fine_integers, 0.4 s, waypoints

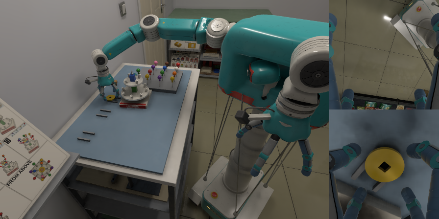R 427 -667 897, 0 0 -100, -90 -44 0, 73, tips 0 -44 123, 43 0 123, 0 43 123, -43 0 123. L 429 129 1125, 0 0 -100, 0 -100 0, 126, tips 0 73 123, 73 0 123, 0 -73 123, -73 0 123. Base. Camera 771 155 1473, -52 -57 -64, -72 70 -4
42729,-66652,89741,-26644,16565,40,7273,0,-4358,12333,4275,0,12343,0,4255,12333,-4278,0,12345,42923,12856,112487,31415,6,-11,12610,0,7268,12314,7279,0,12308,0,-7280,12308,-7279,0,12309,0,0,0

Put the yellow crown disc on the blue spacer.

42729,-66652,89341,-28140,13902,74,7457,0,-4402,12371,4427,0,12357,0,4394,12324,-4426,0,12361,42950,12853,112542,31418,9,-5,12610,0,7274,12311,7282,0,12307,0,-7281,12308,-7281,0,12308,107,2,-4
